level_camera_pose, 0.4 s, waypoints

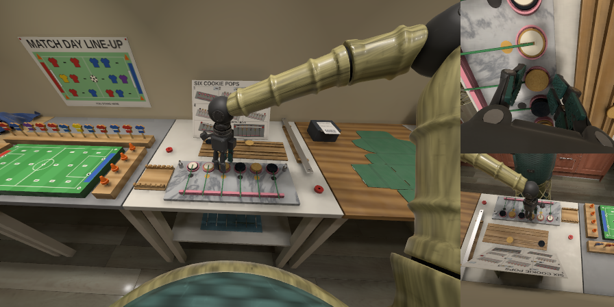R -28 447 460, 0 100 1, 45 -1 89, 53. Camera 502, 0 66 76, 100 0 0
R493612365500600501545499589053

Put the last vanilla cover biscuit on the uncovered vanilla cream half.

R515609396500600501546500589053
